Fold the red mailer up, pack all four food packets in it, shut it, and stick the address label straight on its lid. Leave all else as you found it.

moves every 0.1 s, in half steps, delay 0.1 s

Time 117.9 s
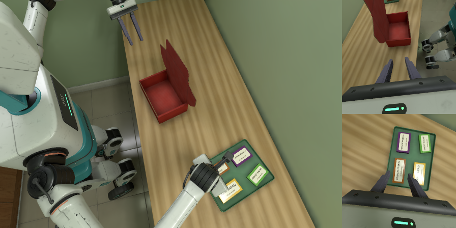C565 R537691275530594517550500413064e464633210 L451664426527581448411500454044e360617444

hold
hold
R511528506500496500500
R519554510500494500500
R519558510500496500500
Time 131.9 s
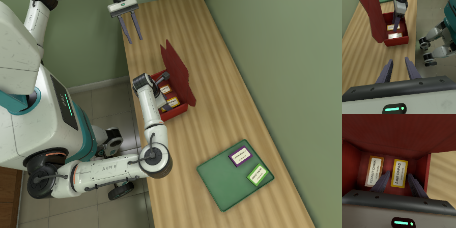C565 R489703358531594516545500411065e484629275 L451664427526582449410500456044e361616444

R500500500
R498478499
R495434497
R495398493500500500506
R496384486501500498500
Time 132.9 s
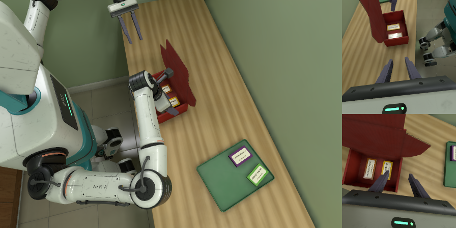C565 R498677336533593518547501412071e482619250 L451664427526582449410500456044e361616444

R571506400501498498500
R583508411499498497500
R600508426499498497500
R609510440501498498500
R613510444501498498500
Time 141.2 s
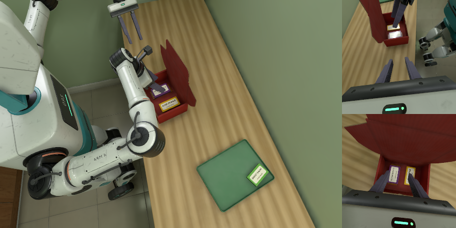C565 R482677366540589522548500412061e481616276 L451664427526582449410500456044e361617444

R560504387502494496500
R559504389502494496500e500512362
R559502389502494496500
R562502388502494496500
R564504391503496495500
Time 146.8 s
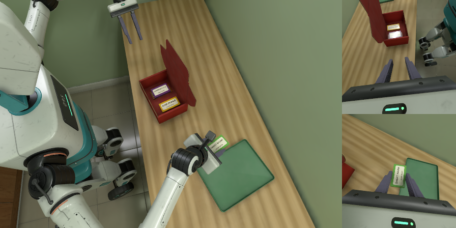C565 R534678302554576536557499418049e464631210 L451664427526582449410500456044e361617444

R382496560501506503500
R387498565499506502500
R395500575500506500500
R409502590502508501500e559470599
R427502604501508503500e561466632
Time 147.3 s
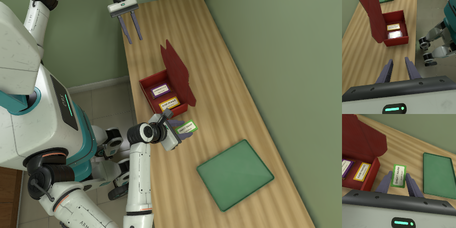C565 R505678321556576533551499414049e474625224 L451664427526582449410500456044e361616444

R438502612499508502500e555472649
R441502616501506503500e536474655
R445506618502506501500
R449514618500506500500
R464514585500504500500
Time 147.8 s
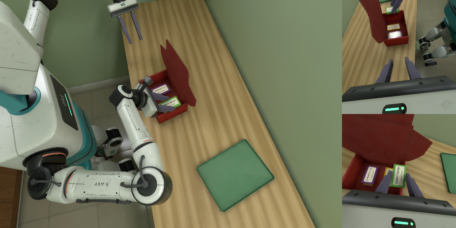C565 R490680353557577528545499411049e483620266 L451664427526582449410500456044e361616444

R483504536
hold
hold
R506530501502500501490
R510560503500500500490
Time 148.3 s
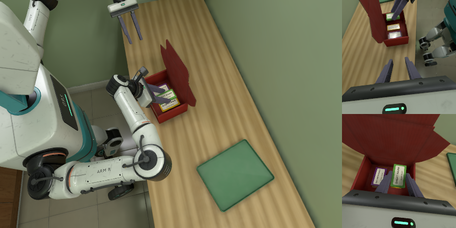C565 R488682358558577528544500410049e483622272 L451664427526582449410500456044e361616444

R508572502500500500490
R502568501e503532506
R498556499e502522505
R498538499500500500515
R500518500
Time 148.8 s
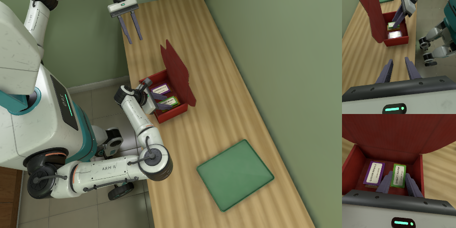C565 R489699358558577528544500410046e484630274 L451664427526582449410500456044e361617444

R500506500
hold
R500494500 L501498498502500501496
R500456500 L511492492507500504500
R500418500498496499478 L524482485512500507500
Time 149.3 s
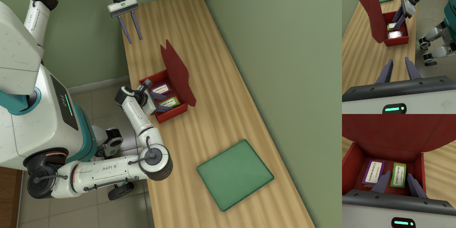C565 R489696358558577528544500410062e484629273 L452664426525583451410500456044e362616444

R501412498489482503500 L531476480516500508500
R502426496480466508500 L531478480518500509500
R504436488476458508500 L528480481516500508500
R506440476476456508500 L528478481516500508500
R509450462477456508500 L528478481516500508500
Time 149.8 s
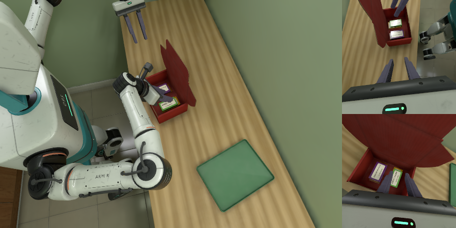C565 R490675355545584530569489428040e483617263 L459658421517592464410499456040e374607438

R511460449477456508500 L531478480517500507500
R514466444476456508500e491482443 L531478480517500507500
R516468443473456508500e492486455 L528478481516500508500
R520462449475456509500 L527478483516500508500
R522458458476456508500 L530478482516500508500
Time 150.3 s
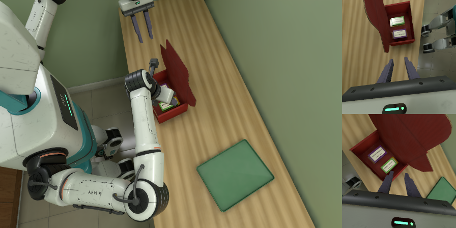C565 R493665341525594525592484465040e481614250 L467651416510597478410500456040e387600429

R528450472474456507500 L531478480516500508500
R532444490474456507500 L530480482517500507500
R534444504474456507500 L532486483517500507500
R536446512476456508500 L534490482516500508500
R544458519476456508500 L536498483518500509500
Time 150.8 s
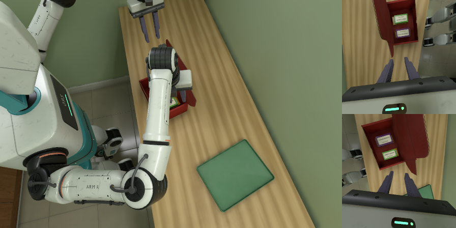C565 R502650338511599510599489509040e480608262 L476647410503600494410499456040e401596415

R553474524477458506500e480474598 L536504483518500509500
R554494526478460504500e473478603 L533510484516500508500
R552506525479462505500e469494610 L532510487515500506500
R540510519485474503500 L523506492510500503500
R520506509494488499500
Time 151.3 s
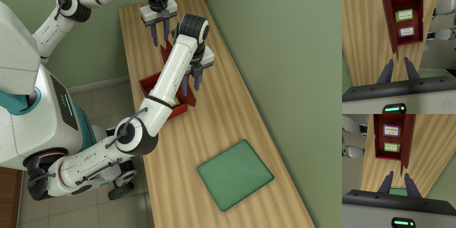C565 R514648344502600493590501543040e473605290 L484648407496600507410499456040e414600399

hold
L500500500
hold
hold
R501500498
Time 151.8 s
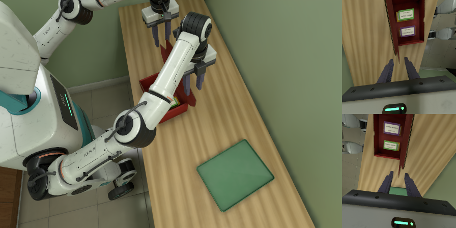C565 R515648344504600492590500544040e473605290 L485649407496600507410500456040e414600398

R501502498 L500502500
R505514503497500501500 L503514504501500503500
R508528506495500504500 L504526505500500504500
R506538506 L504536505498500504500
R502538501 L502538501
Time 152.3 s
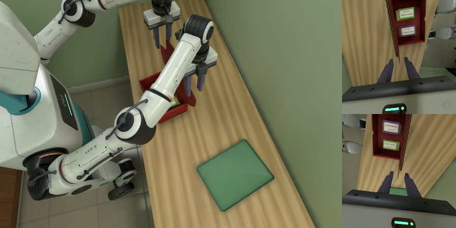C565 R516654345502600490590503544040e473608293 L485653407494600507410498456040e416603398

R500538500 L498538499
R500536500502500501460 L498534499500500500460
R500520500 L500522500
R500506500
hold
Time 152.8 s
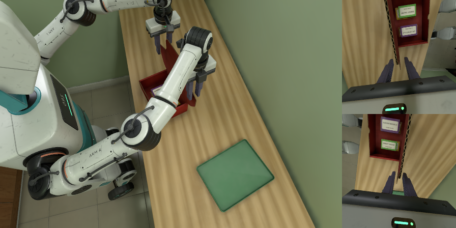C565 R516660345502600491590503544004e476610289 L485660407493600507410497456034e415604402

hold
hold
R498500499501506498500 L500500500500494500500
R492500498499530497500 L493500496500470500500
R484500496498554499500 L487498491502446501500
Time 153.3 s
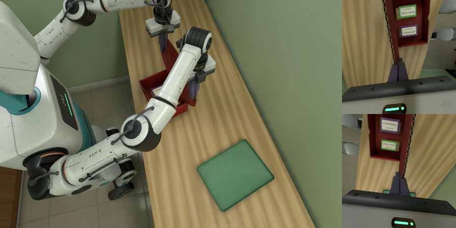C565 R515660345501600491593502536002e476610289 L484660407493600506415497447002e415604402

R480500496498566499500 L483498484502432501500
R477500497498572499500 L485498481502426501500e492486498
R477500501498576499500 L486498479502426501500e494486494
R478500504498576499500 L489498478502426501500e496488495
R477500508498574499500 L492500476502426501500
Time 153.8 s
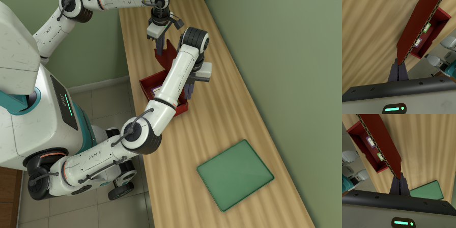C565 R509660344496599491596501471002e476610287 L480660402489599502466498406002e413601402

R477500510498574499500 L497500476502424501500
R476502512500576496500 L498500474502424496500
R476502512504574493500 L496502473504426493500
R476504512508570489500 L494504472505430487500
R475508509510562485500 L491506475505438482500
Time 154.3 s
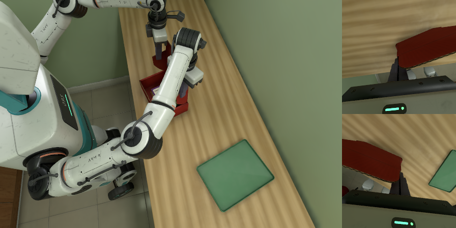C565 R503661348497600497556499417002e477608281 L479661395495600499533501406002e408595405

R472512501516544479500e505480435 L484510478509456475500e441458534
R472516492518526471500 L479514480512474468500
R471520487518510466500 L474518484516490465500
R473524483517500464500 L471522487519500465500
R474528482515496463500 L470526489520504466500e445472514
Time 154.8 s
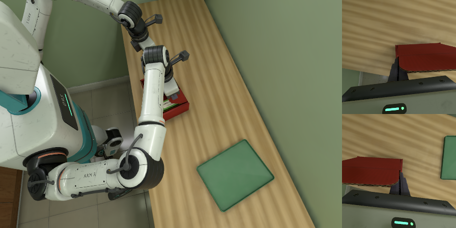C565 R496665346525596513538503407002e478604262 L474665390525596512552497414002e390583412

R474532482515494463500 L469530490522506466500e459490517
R476540481514494460500 L471538491525506466500e475498514
R478544482514494456500 L472542492527506462500e495504509
R481544485517498455500 L476542494525502461500e522520509
R486544488520500458500 L482542495523500460500e547530500
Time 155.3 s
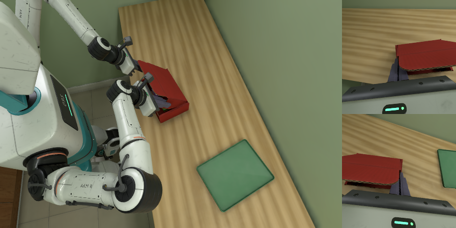C565 R489675342559575529544501410002e478604256 L466675387559575529545500411002e385583415

R491544491518502462500 L488542496520498463500e569536485
R493540492516502465500 L493536496516498465500e578542476
R496530495514502473500 L495528497512498473500e568546482
Le535538503
R505486498493502514500 L504486505492498516500
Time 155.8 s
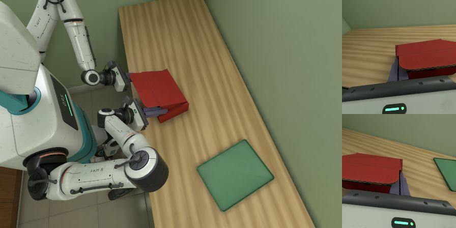C565 R487683341576552538544501410002e481611267 L464683386576553538545499411002e402594412

R511462501479502539500 L509460509481498540500
R518450505474502550500 L515448510474498550500e410472545
R519454508477502547514 L518450509474498545514e447504540
R512472507488502527500 L512470507484498526500
R504490502 L504488502494498506500
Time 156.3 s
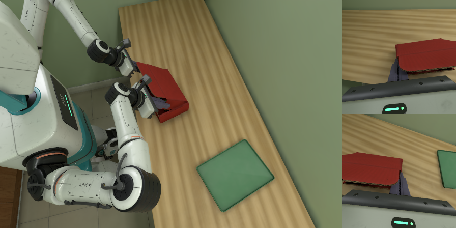C565 R490673343551582526544500410002e477602255 L467673388550582526545500411005e385589421

L501496498
hold
hold
R498496499 L498496499
R488478493 L488478493
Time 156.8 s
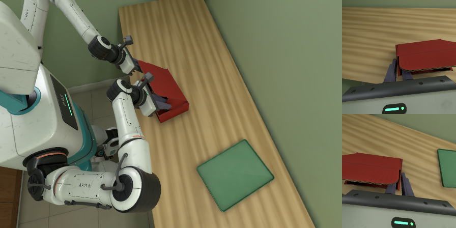C565 R490672342552582525544500410016e477602255 L467672388551582526546499411016e385589421

R478462486 L474462489
R472460476 L466460491
R480470465 L460470504
R502484445 L456482536
R521494430503500506500 L465496567499500502540e432522543
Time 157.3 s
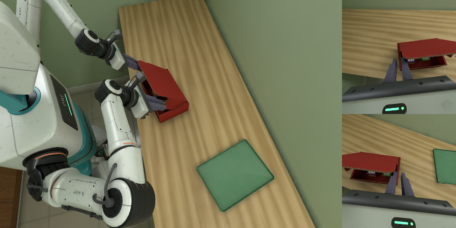C565 R486664334552581526544501410016e474599245 L458664390551582526546499411016e374587425

R523498444515496524500 L510508589495500509540e462534539
R516498465527492539500 L564514593493500517540e516536522
R514500478532490546500 L607524577491500520540e573532498
R512498481532490546540 L628530549491500520540e611528475
R512494486531490544540 L630530519492500519540e625532455
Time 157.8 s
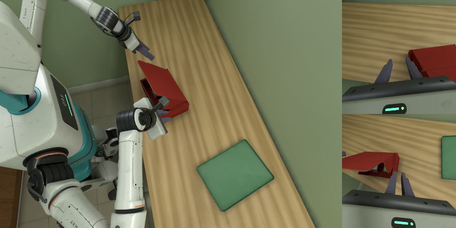C565 R490663324521585548543536417016e468617217 L476668410539590519546499411056e382595428

R511492492530490541540 L623530495492502516534e626540442
R504492505530490541540 L607530448493502514500
R499492515531490544540 L588530402492500516500
R496494520531490544540 L572528382493500517500
R499494520530492538540 L561528390494502515500
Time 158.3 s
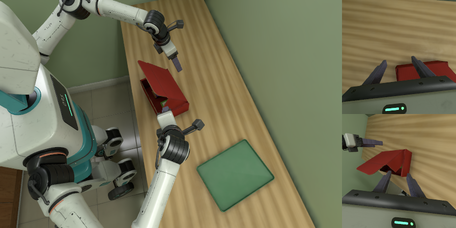C565 R491661325484568571528572437056e466627212 L502676394522597512545500411090e414607406

R496494520527492535540 L550534405493502512500
R495494518523492533540 L534554427493500510500
R498496517522492532540 L522574446494500511500
R497496519523492533531 L514582460495500509500
R495496522529492540500 L504580475497500505500
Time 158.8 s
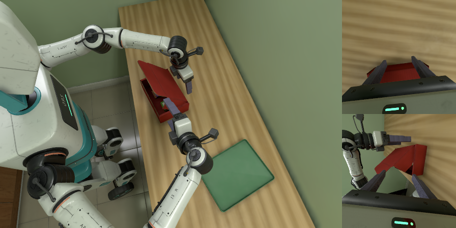C565 R491660330461541582506590458110e470633216 L510692375511599506544500410090e428625381

R496494520528492537500e520528526 L497568492
R498496512516496522500 L497538501
R498498504505500507500
hold
hold
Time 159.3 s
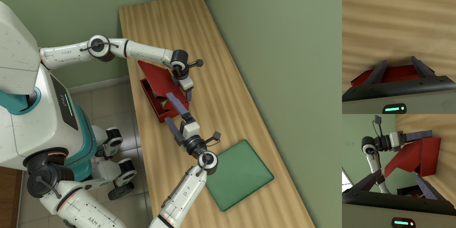C565 R490659333453522585490595470127e472637220 L509702374510599506545501410090e428629382

R496510500505500491500 L504498500504500493500
R487518502508500484500 L504498500506502485500
R474520527505500487500 L500498500
R467520555500500496488
R467518562500500500500 L501500498500500500500
